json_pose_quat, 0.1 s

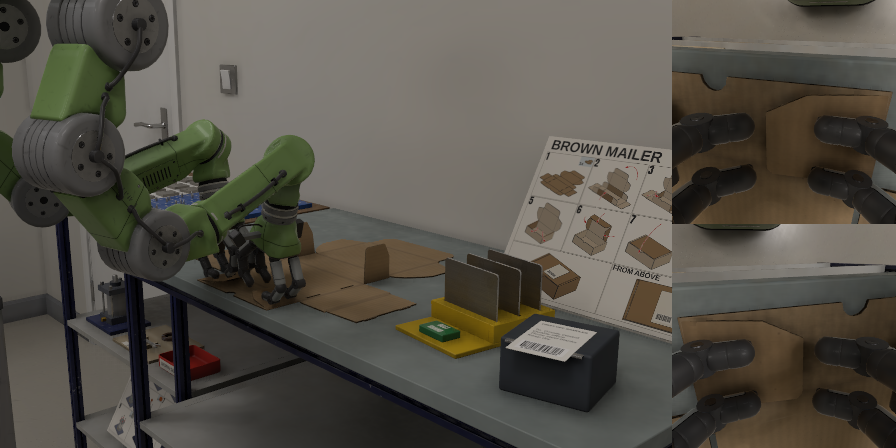R 406 -57 11, 0 29 -96, 0 96 29, 34, tips 18 -24 129, 18 26 130, -18 26 130, -18 -23 129. L 408 54 11, 0 -29 -96, 1 96 -29, 33, tips 18 24 129, 18 -25 130, -18 -25 130, -18 23 129. Base. Camera -387 -1193 462, 63 74 -23, 76 -64 -1
{"right": {"position": [0.406, -0.057, 0.011], "rotation": [0.000, 0.000, 0.989, 0.147], "gripper": 0.034, "thumb": [0.018, -0.024, 0.129], "index": [0.018, 0.026, 0.130], "middle": [-0.018, 0.026, 0.130], "ring": [-0.018, -0.023, 0.129]}, "left": {"position": [0.408, 0.054, 0.011], "rotation": [0.001, -0.004, -0.989, 0.148], "gripper": 0.033, "thumb": [0.018, 0.024, 0.129], "index": [0.018, -0.025, 0.130], "middle": [-0.018, -0.025, 0.130], "ring": [-0.018, 0.023, 0.129]}, "base": [0.000, 0.000, 0.000]}

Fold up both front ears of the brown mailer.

{"right": {"position": [0.409, -0.066, 0.055], "rotation": [0.000, 0.003, 0.982, 0.191], "gripper": 0.043, "thumb": [0.018, -0.033, 0.133], "index": [0.018, 0.029, 0.131], "middle": [-0.018, 0.029, 0.131], "ring": [-0.018, -0.030, 0.131]}, "left": {"position": [0.410, 0.063, 0.055], "rotation": [0.000, -0.003, -0.981, 0.192], "gripper": 0.043, "thumb": [0.018, 0.034, 0.133], "index": [0.018, -0.029, 0.131], "middle": [-0.018, -0.029, 0.131], "ring": [-0.018, 0.030, 0.132]}}
